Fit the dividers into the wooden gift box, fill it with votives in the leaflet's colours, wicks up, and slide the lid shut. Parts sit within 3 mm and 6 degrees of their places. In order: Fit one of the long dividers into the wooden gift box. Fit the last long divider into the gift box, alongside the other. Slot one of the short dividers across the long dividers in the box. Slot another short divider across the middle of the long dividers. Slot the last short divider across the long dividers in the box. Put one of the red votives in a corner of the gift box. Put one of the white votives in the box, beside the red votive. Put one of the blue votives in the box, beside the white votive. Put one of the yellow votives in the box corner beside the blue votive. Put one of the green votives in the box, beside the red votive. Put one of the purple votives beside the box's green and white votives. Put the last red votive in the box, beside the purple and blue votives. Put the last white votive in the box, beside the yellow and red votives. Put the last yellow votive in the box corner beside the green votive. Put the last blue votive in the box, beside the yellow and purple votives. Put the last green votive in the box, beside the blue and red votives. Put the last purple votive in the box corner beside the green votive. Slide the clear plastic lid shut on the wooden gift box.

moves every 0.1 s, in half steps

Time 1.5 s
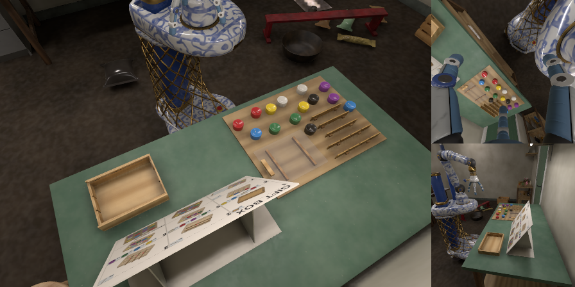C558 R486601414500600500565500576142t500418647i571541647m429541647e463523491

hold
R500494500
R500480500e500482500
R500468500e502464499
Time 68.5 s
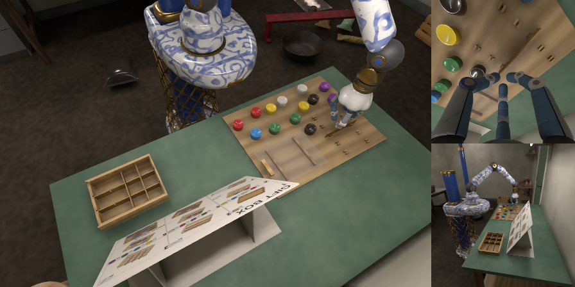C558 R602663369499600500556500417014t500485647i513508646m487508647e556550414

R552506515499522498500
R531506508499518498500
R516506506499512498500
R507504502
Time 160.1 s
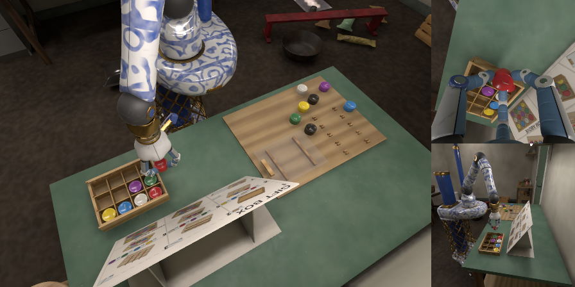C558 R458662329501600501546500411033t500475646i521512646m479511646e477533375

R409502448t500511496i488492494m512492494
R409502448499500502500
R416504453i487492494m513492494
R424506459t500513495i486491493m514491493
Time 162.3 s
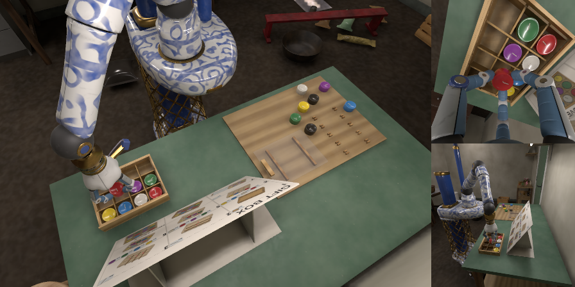C558 R430667314501600500546499411033t500475646i521512646m479511646e461547363

R499534502t500511496i489492495m511493495
R500528500
R500518500
R500508500
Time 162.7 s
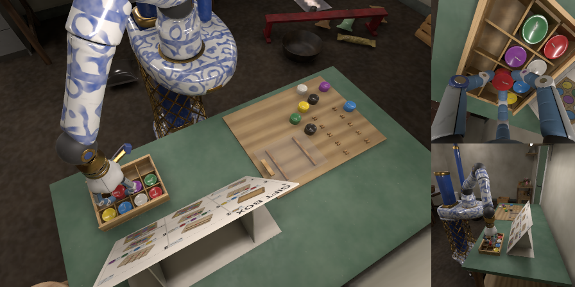C558 R430673314501600500546499411033t500475646i521512646m479511646e459550361

hold
hold
Rt500508497i492494497m508494497
Rt500503499i497498499m503498499
Rt500499500i501500500m499500500
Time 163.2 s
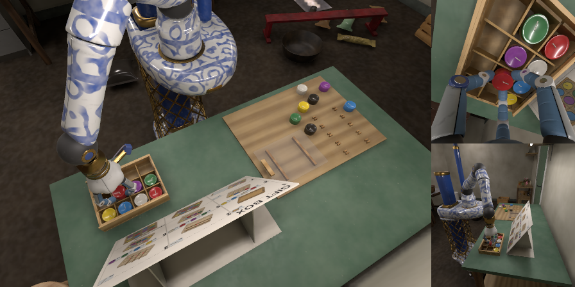C558 R430673314501600499546499411034t500474646i521512646m479512646e459550361

Rt500499500i501501500m499501500
Rt500498500i502501500m498501500
Rt500498500
hold
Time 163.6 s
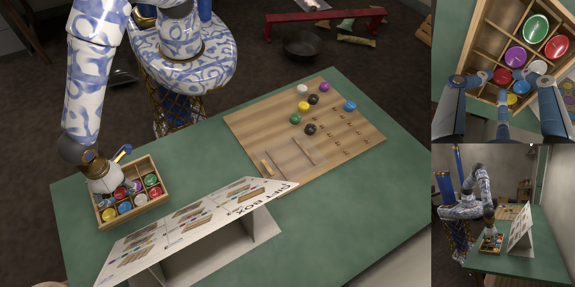C558 R430673314501600499546499411039t500471646i524514646m477513646e459550361

Ri502501500m498501500
R500498500t500499500m497502500
R500486500i502501500
R503474503500498500500t500499500
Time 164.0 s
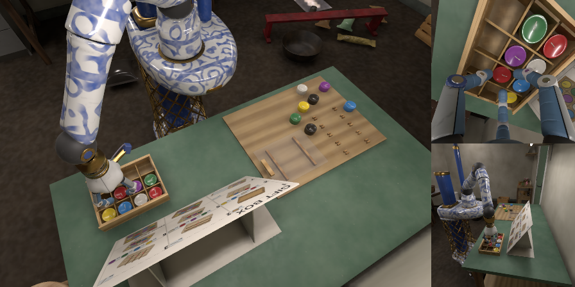C558 R430671314501600499546499411043t500470646i525515646m474514646e459550361

R518468514
R540468524502496499500
R565472540502494499500
R581480552500492500500
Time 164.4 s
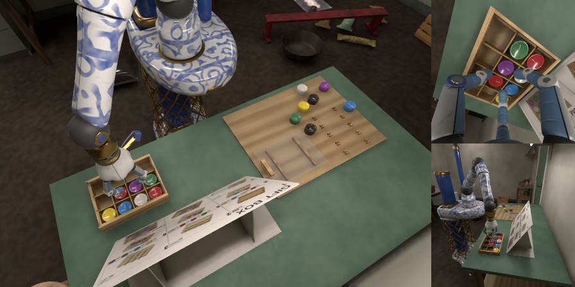C558 R440665321501600500549499413044t500470646i526515646m474515646e464542366

R589486558500492500500
R591490558502492499500
R593492557502492499500
R593494559502492499500
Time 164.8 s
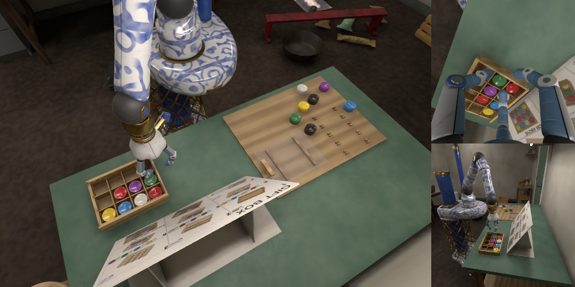C558 R459663334500600499554499416044t500470646i526515646m474515646e474533375

R593494559502492499500
R593496559501492498500
R593496559501492498500e548480537
R591496560500492500500
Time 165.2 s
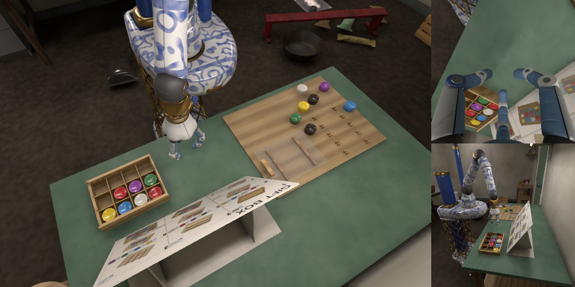C558 R479662347501600499559499420044t500470646i526515646m474515646e483527383

R593498557500492500500
R593498557502492499500
R593498557502492499500
R591498560501492498500
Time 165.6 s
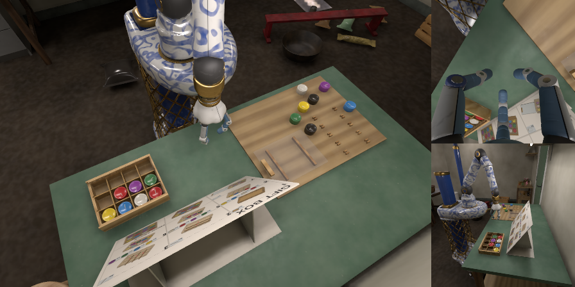C558 R499662360500600499564500423044t500470646i526515646m474515646e494524392

R591498560501492498500
R593498559500490500500
R593498559500490500500
R593498559501492498500
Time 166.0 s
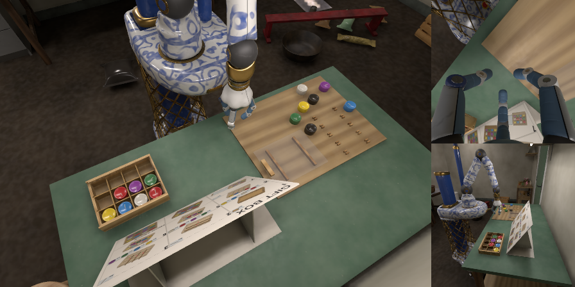C558 R518661373500600499569500428044t500470646i526515646m474515646e504524402

R591500558501492498500
R593500559502492499500
R593498559500492500500
R593498557499492498500e541510551
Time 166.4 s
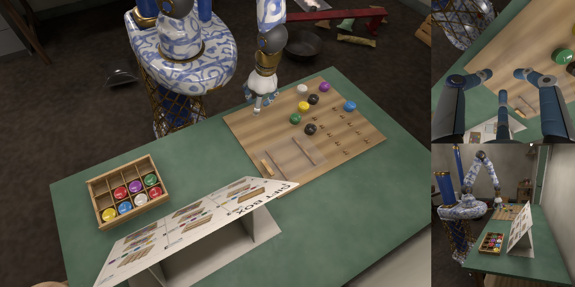C558 R538661387500600499573500432044t500470646i526515646m474515646e513525412

R591500558501492498500
R593500559501490498500
R593500559500492500500
R593500559500492500500
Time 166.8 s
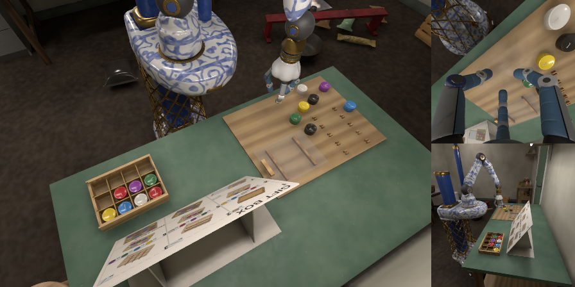C558 R558662400499600499577500436044t500470646i526515646m474515646e522528423

R591502560499492498500
R591504558501492498500
R585504553501492498500
R575504548499490498500
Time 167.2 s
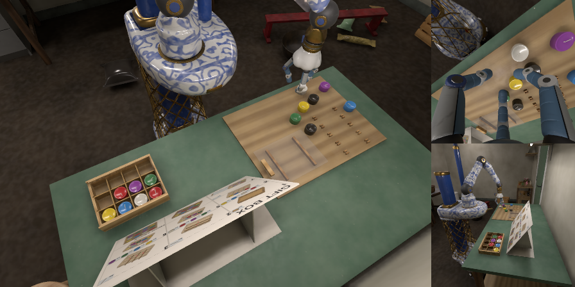C558 R576662412500600500581500441044t500470646i526515646m474515646e529534431

R561506539499490498500
R548506530499492498500e520524521
R530508519e514516515
R515506508500496500500e510510506
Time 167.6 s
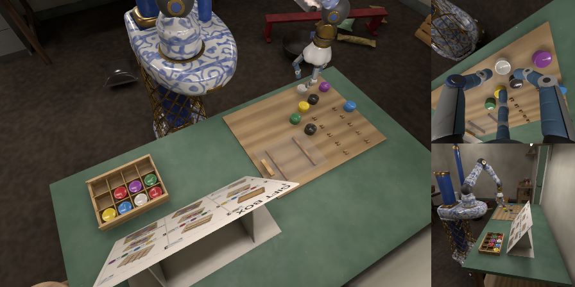C558 R585664418500600499583500445044t500470646i526515646m474515646e534539436

R505502503e504504501
hold
hold
hold
R496520501t500497500i503502500m497502500
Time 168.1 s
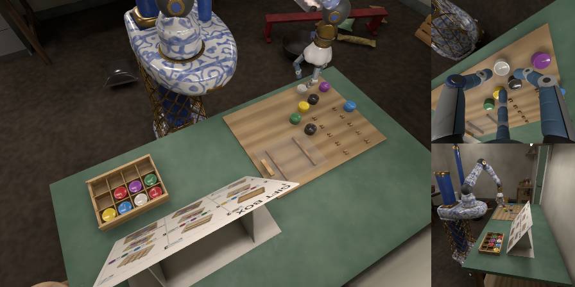C558 R585664418500600499584500446044t500470646i526515646m474515646e534540436

R495540504
R497550503
R501546502
R500534500
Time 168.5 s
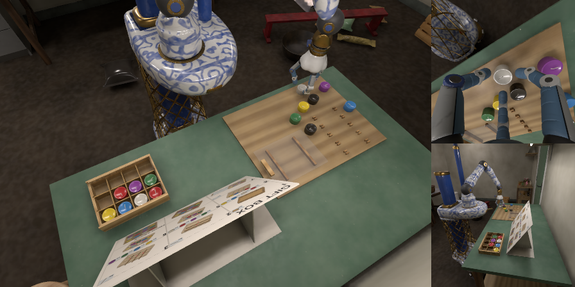C558 R585674419499600499584500446050t500467646i529516646m471516646e539545435

R500522500
hold
hold
hold
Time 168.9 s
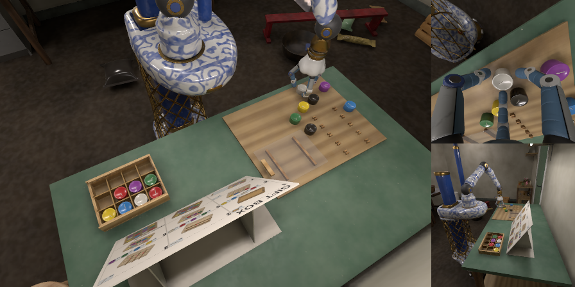C558 R585677419500600499584500446050t500467646i529517646m471517646e540547435

Rt500504500i496498500m504498500
hold
Rt500504500
Rt500504500i496498500m504498500
Rt500504500i497498500m504498500
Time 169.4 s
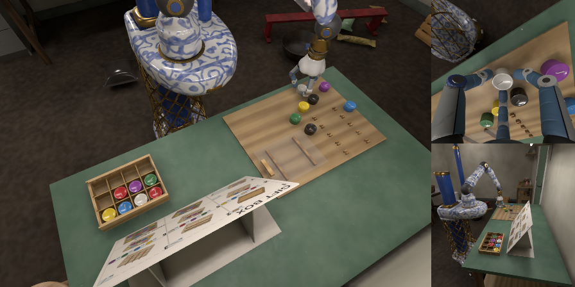C558 R585677419500600499584500446041t500472646i525515646m475515646e540547435

Ri497498500m504498500
Rt500506498i493496497m507496497
Rt500515494i482489491m518489491
Rt500522490i473484484m527484484
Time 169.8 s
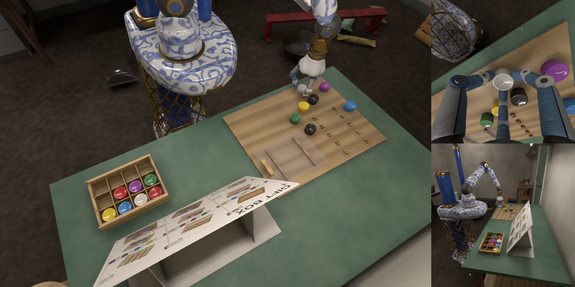C558 R585677419500600499584500446033t500475646i522512645m478512646e540547435

Rt500520491i475486486m525486486
R500494500t500518491i477487487m523487487
R500480500t500517492i479488489m522488488
R490468494t500516493i480489490m520489490
